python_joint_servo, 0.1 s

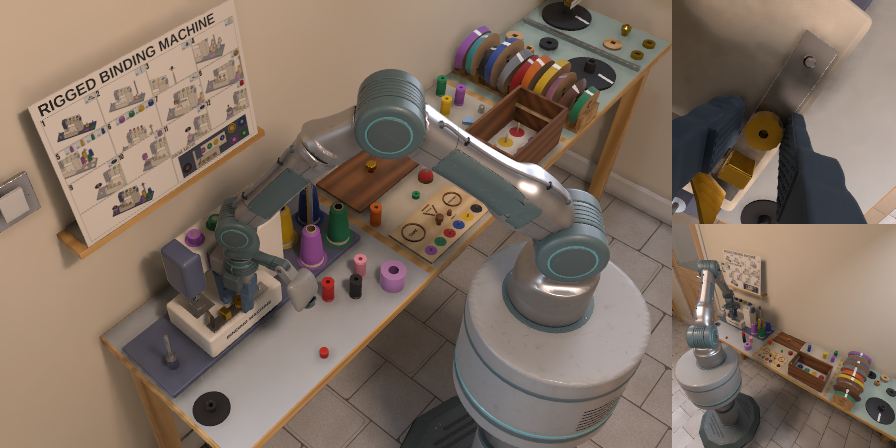R joints -54 47 95 -1 36 -69, 387 479 101, 3 2 -100, -83 -55 -4, 31. Torso joints 188. Base. Camera -488 799 1341, 58 -35 -74, -52 -85 0
arm.servo_j([-0.936, 0.822, 1.655, -0.021, 0.629, -1.201])
arm.gripper.move(0.031)
torso.move(0.188)
base.move(0.000, 0.000, 0.000)

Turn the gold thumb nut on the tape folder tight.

arm.servo_j([-0.937, 0.824, 1.652, -0.020, 0.631, -1.202])
arm.gripper.move(0.012)
